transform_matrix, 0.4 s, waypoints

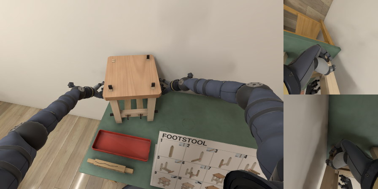R 712 -245 114, 82 56 -11, -9 -6 -99, 10, tips 15 29 124, 15 65 126, 6 43 74, -10 40 66, -21 39 60. L 757 92 113, 70 -71 -5, 4 -3 100, 11, tips 15 -28 124, 15 -65 125, 6 -43 74, -10 -40 66, -22 -39 59. Base. Head -11 51. Camera 125 -15 746, 62 -13 -77, -20 -98 0
right matrix: 0.568 -0.091 0.818 0.712 -0.823 -0.061 0.565 -0.245 -0.002 -0.994 -0.110 0.114; gripper: 0.010; thumb: 0.015 0.029 0.124; index: 0.015 0.065 0.126; middle: 0.006 0.043 0.074; ring: -0.010 0.040 0.066; little: -0.021 0.039 0.060
left matrix: 0.709 0.040 0.705 0.757 0.706 -0.030 -0.708 0.092 -0.007 0.999 -0.049 0.113; gripper: 0.011; thumb: 0.015 -0.028 0.124; index: 0.015 -0.065 0.125; middle: 0.006 -0.043 0.074; ring: -0.010 -0.040 0.066; little: -0.022 -0.039 0.059
base: 0.000 0.000 0.000
head: -0.200 0.886

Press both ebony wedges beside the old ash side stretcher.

right matrix: 0.568 -0.091 0.818 0.712 -0.823 -0.061 0.565 -0.245 -0.002 -0.994 -0.110 0.082; thumb: 0.015 0.028 0.124
left matrix: 0.709 0.040 0.704 0.756 0.705 -0.031 -0.708 0.092 -0.007 0.999 -0.050 0.081; ring: -0.010 -0.040 0.065; little: -0.021 -0.039 0.059
head: -0.198 0.886
